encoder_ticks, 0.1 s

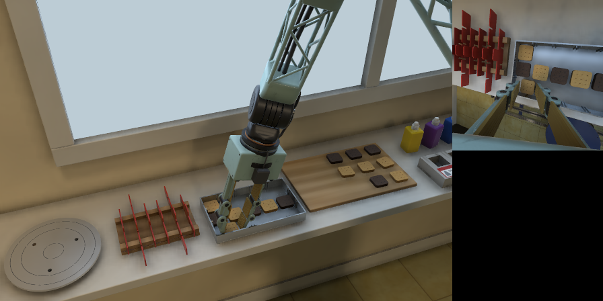R joints -26 41 120 50 18 -21, 617 379 41, 0 26 -96, 0 -96 -26, 46. Torso joints 107. Camera -145 655 873, 76 -26 -60, -33 -94 -1
1747,2512,3417,2612,2251,1813,46,107

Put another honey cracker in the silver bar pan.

1750,2513,3416,2634,2258,1789,46,107
